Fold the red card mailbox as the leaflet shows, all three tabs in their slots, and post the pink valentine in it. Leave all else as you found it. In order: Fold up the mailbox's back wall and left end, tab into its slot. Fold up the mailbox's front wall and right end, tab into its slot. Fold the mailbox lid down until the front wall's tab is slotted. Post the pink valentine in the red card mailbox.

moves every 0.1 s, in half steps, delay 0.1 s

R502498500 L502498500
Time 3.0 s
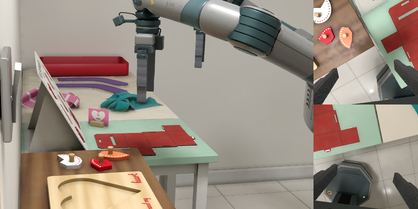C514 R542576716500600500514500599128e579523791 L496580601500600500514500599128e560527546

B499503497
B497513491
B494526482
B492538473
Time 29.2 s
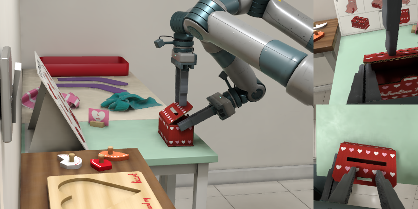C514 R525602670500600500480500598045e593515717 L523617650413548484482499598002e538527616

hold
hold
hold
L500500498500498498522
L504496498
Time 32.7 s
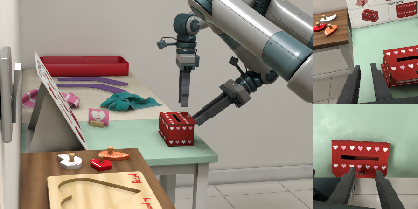C514 R527602675500600500493500600045e595515720 L535608637421560486482499598024e539512605

R470442557500546500500
R474450549502540500500
R483462537502530500500
R489476522502518500500
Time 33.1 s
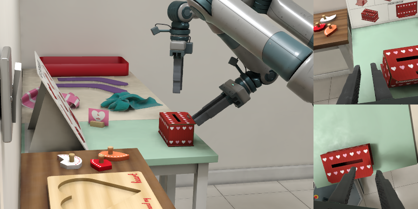C514 R521593685500600500519500598045e598512721 L535608638421560486482499598024e539512605

R496486510500510500500
hold
hold
hold
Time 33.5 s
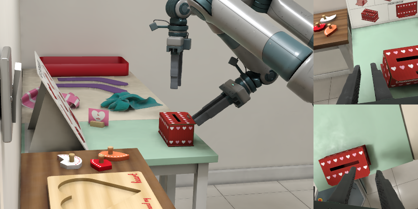C514 R520591687501600500524500597045e598512721 L535608637421560486482499598024e539512605

hold
hold
R500500496
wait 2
B500499503
B500498510
B500496521
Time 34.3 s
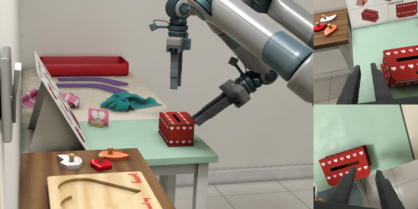C514 R520591686501600500524500597045e597512720 L535608637421560485481499598024e539512605

B499495533
B499493544
B500491553
B500489561
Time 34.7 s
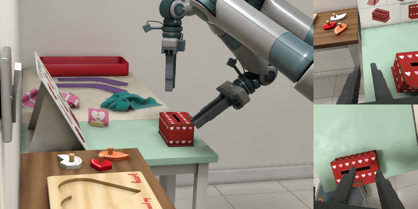C514 R514592675501600500515500599045e588512716 L533608628423560478472499596024e541512596

B499488568
B499487573
B500487577
B500486580
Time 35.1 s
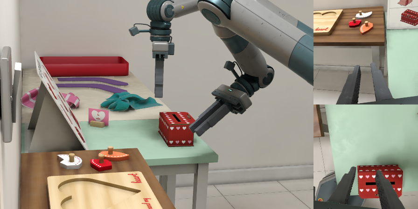C514 R504591646501600500492500600045e564512700 L533608604430560462452499588024e548512572

B500486581
B499486579
B499487576
B499488571
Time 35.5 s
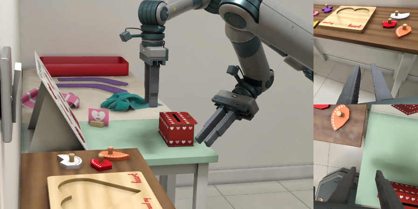C514 R500592613501600500469500595045e546512681 L538608580441560446432499574024e561512553

B500489565
B500490558
B500492549
B499494539
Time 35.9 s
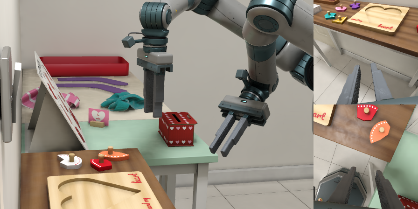C514 R502591590501600500453500588045e537512667 L546608563451560437421499561024e570512542

B499495528
B500497517
hold
hold
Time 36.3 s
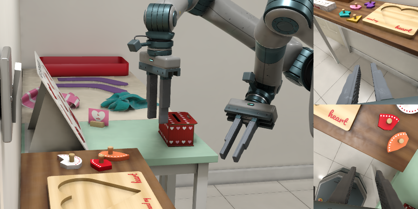C514 R505591578500600500445500584045e533512658 L551608555456560433416499554024e577512536

hold
hold
R495500516500504500495
R487502536500508500500
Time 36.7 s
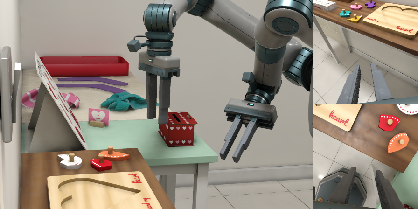C514 R505592578501600500445500584045e533512657 L551608555457560433416499554024e577512536

R471506569500514500500
R460510597500520500500e491506576
R451512620500526500500e492506594
R447514632500530500500e496508600
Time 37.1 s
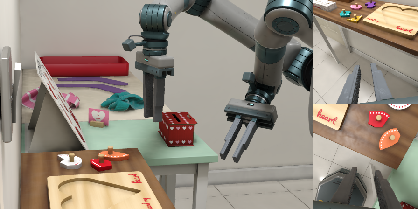C514 R501593587501600500451500587040e532512665 L551608555456560433416499554024e577512536

R443514638500532500500e498514604
R441516640500532500500e494532608
R441514642502532502500e492544608
R443516642502532502500e496544602
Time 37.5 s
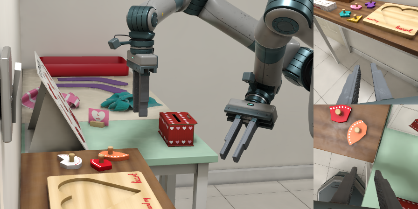C514 R490595612501600499469501595040e531516688 L551608555456560433416499554024e577512536

R443516642502532502500e502538594
R443516640502530500500e503548590
R441514640502532500500e505552584
R441516642502532500500e507548576
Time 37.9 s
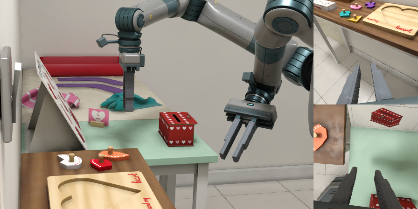C514 R482598632500600500485500599040e532521701 L550608555456560433416499554024e577512536

R441514642502532500500e511538566
R443514640500530502500e510544564
R443514640502530502500e508550558
R443518640502532502500e506548550
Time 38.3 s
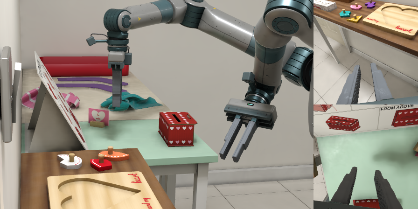C514 R471601656500600500503500600040e534528714 L550608555456560433416499554024e577512536

R441518640502532500500e507542538
R443520640502532500500e503534526
R445518634502530502500e499530518
R449518624502528502500e496526508
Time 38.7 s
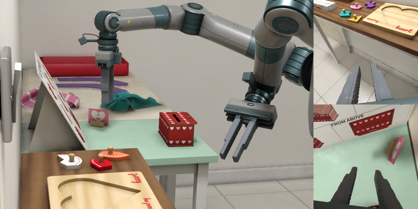C514 R461604679501600500521500598040e535535722 L550608555456560433416499554024e577512536

R460514601502522502500
R471508573502516502500
R484502541
hold
